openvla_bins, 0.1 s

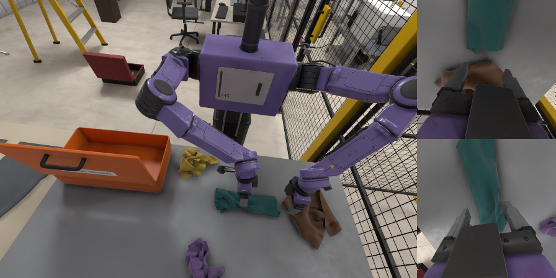R 142 218 768, 10 69 72, -16 72 -67, 80. L 330 252 778, -5 62 79, 14 -77 62, 80. Base. Camera 1657, 4 -62 -78

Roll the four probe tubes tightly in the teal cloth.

128 127 128 130 130 126 221 128 128 128 128 128 128 216 128 128 128
